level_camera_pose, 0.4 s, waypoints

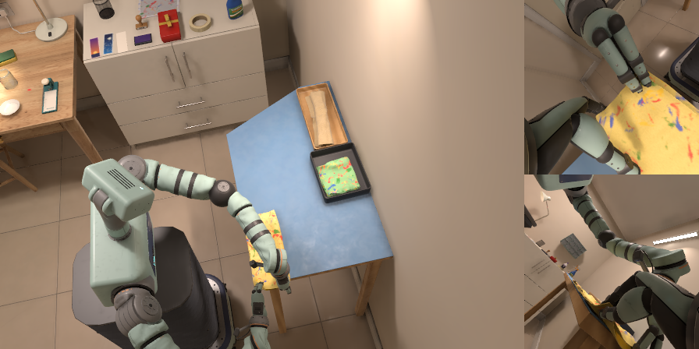R -150 1596 530, 6 57 82, 4 -82 57, 0, tips 12 31 105, 17 42 105, 3 41 107. L -72 1609 570, -2 82 58, -27 -56 78, 81, tips 12 9 104, 18 -87 105, 4 -88 105. Base. Camera 1616, -7 85 52, 100 9 0
R462899382506557582504418557000t500500500i500500500m500500500 L482902392498582558473444578081t500500500i500500500m500500500 B500500500

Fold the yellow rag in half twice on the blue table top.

Rt502514495i500492497m501494497 L482900392498582558473444578048t500480501i500519500m500519500
